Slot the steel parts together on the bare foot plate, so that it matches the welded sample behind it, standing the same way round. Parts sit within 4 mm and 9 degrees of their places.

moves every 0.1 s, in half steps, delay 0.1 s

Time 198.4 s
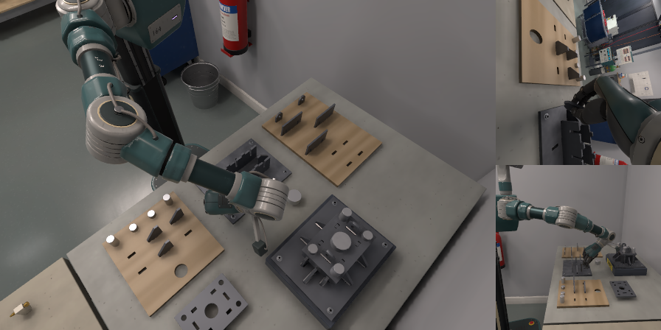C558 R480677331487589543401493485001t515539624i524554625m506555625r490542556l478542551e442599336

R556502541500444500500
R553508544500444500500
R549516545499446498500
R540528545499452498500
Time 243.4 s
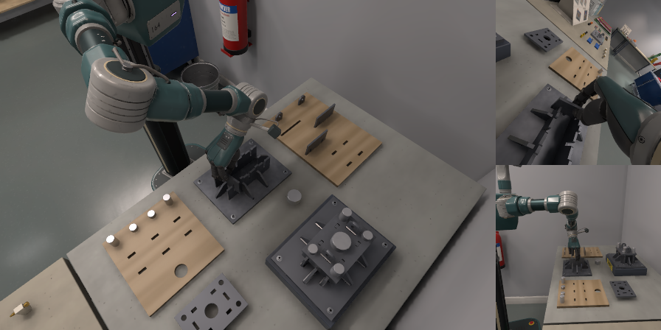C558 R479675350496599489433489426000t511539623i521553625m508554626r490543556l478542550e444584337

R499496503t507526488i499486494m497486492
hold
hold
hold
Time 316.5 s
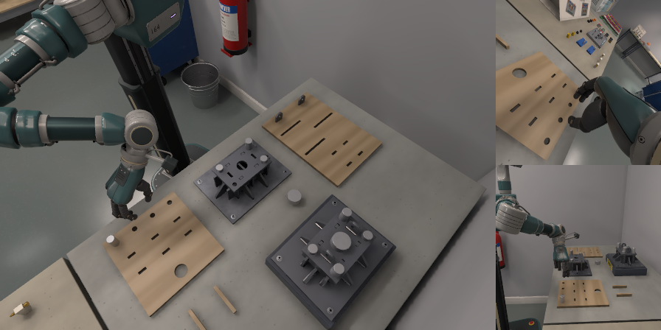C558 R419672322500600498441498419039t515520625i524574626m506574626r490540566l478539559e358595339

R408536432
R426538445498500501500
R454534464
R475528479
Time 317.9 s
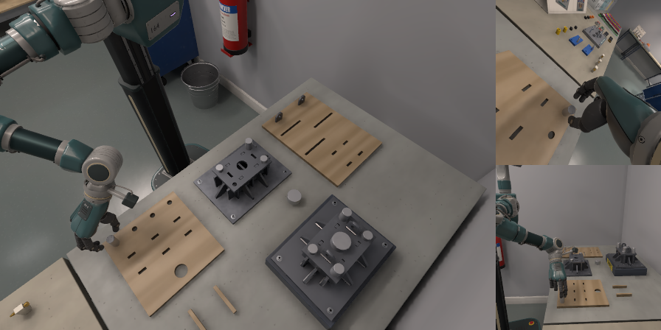C558 R403682309500600497441497419038t515520625i524573626m506573626r490540566l478539559e347594347

R501532502t500505500i500493500m500494500
R501528502500500500500t500505500i500493500m500494500
R499518503t500505500i500493500m500494500
R501508502t500505500i500493500m500494500
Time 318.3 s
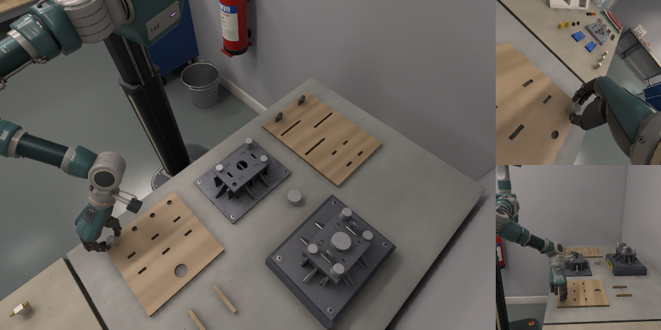C558 R403688309499600498441498419020t515528625i524562626m506564626r490540566l478539559e351594344

R499504503t500500499i500493499m500494499
Rt500503499i499497499m500498499
Rt501510497i499496498m500496498r500500499l500500499
Rt502518495i498495497m500495497r500500497l501500497
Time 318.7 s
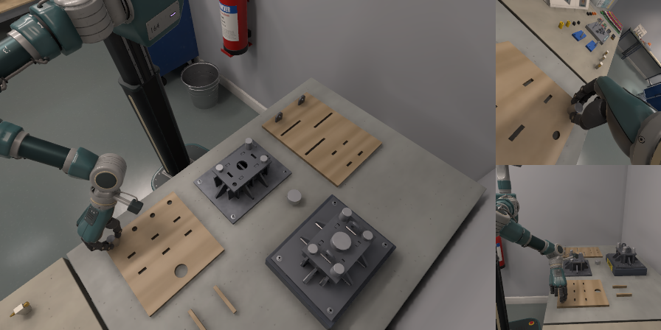C558 R403689309499600498441498419016t515528624i524558626m506560626r490540566l478539559e351594343

R501496502t502518495i498493497m500494497
R501490502i498492497m500493497r500500497l501501497
R501480504r500500497
R512472508l500500498
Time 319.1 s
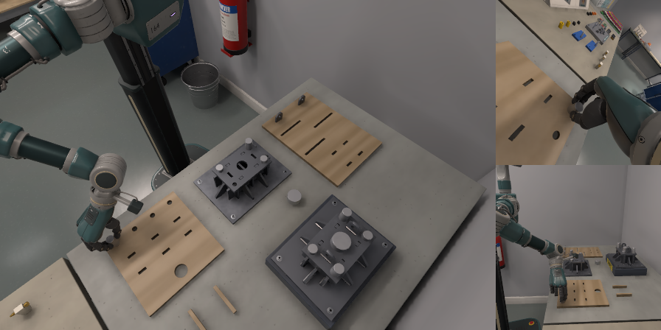C558 R403689309499600498441498419014t515530624i524559625m506560625r490540563l479539556e351594343

R529466515r500501497l500500498
R560464529
R588462539r500501497l500501498
R607464551
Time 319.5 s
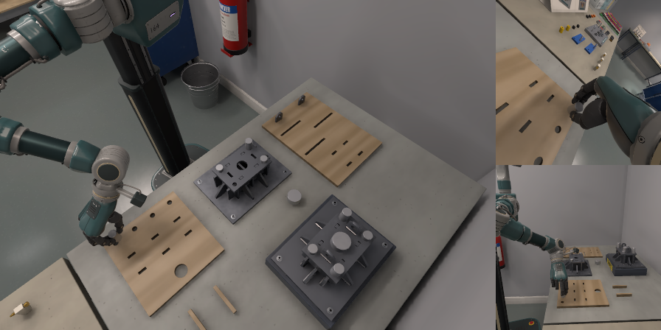C558 R410682313499600498441498419014t515530624i524559625m506560625r490541559l479540554e356594340

R615466555e600504449
R617470556r500501498l500501498
R616472557
R617470556e628494464
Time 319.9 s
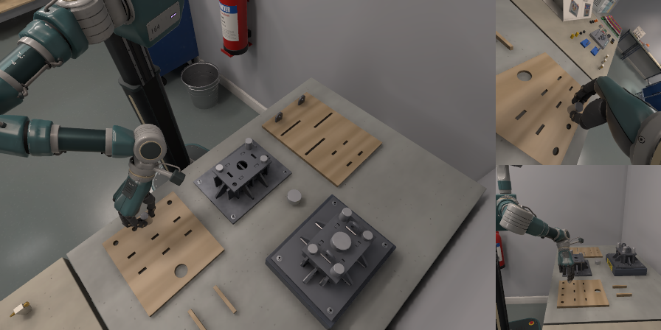C558 R433675323499600497441497419014t515530624i524559625m506560625r490542556l478541551e379595329

R616472557e632490476
R617474556e632492486
R616476557e630496498
R616480557
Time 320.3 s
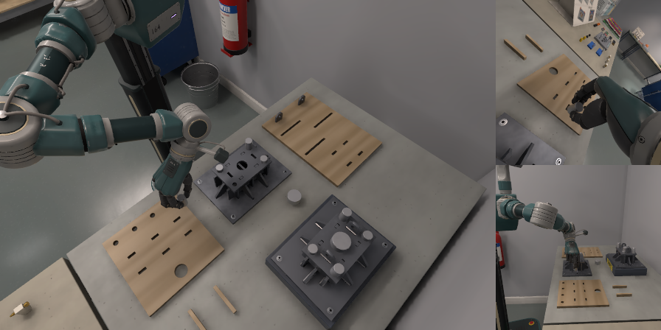C558 R454670332499600497441497419014t515530624i524559625m506560625r490542556l478542551e400594326

R612482554
R599488548
R581494540
R556502528
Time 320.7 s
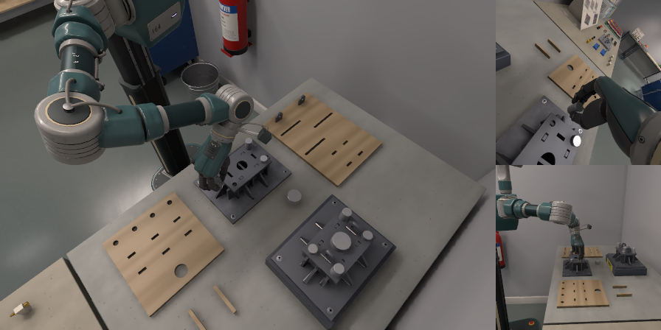C558 R477667342498600497441496419014t515530624i524559625m506560625r490542556l478542551e424594329

R532506518
hold
R503500503
hold
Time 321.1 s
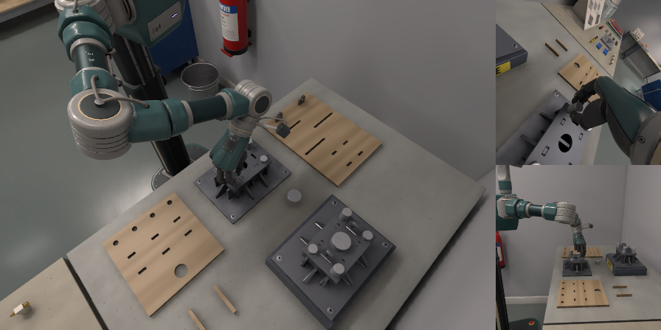C558 R485668345498600497441496419014t515530624i524559625m506560625r490542556l478542551e433595331

Rt500515496r500501500
hold
hold
hold
